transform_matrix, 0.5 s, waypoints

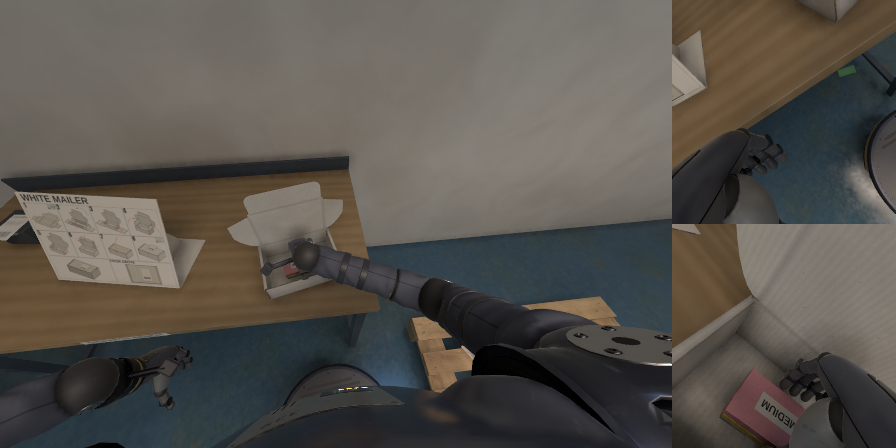R 504 31 842, -1 0 -100, 98 19 -1, 65, tips 15 7 125, 21 86 125, 4 86 125, -13 87 122, -27 89 109. L 231 340 866, -43 0 -90, -90 0 43, 71, tips 15 -4 125, 21 -90 126, 4 -90 125, -12 -90 121, -27 -90 109. Base. Head -12 52. Camera 124 -15 1510, 61 -12 -78, -20 -98 0
right matrix: -0.189 0.982 -0.009 0.504 0.982 0.189 -0.001 0.031 0.001 -0.009 -1.000 0.842; gripper: 0.065; thumb: 0.015 0.007 0.125; index: 0.021 0.086 0.125; middle: 0.004 0.086 0.125; ring: -0.013 0.087 0.122; little: -0.027 0.089 0.109
left matrix: 0.002 -0.905 -0.426 0.231 -1.000 0.000 -0.005 0.340 0.004 0.426 -0.905 0.866; gripper: 0.071; thumb: 0.015 -0.004 0.125; index: 0.021 -0.090 0.126; middle: 0.004 -0.090 0.125; ring: -0.012 -0.090 0.121; little: -0.027 -0.090 0.109
base: 0.000 0.000 0.000
head: -0.202 0.902

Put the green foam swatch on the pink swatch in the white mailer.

right matrix: -0.189 0.982 -0.009 0.502 0.982 0.189 -0.001 0.017 0.001 -0.009 -1.000 0.929; index: 0.021 0.087 0.125; middle: 0.004 0.087 0.125; little: -0.027 0.088 0.109
left matrix: 0.002 -0.905 -0.426 0.232 -1.000 0.000 -0.005 0.340 0.004 0.426 -0.905 0.866; ring: -0.012 -0.089 0.121; little: -0.027 -0.092 0.108
base: 0.000 0.000 -0.001
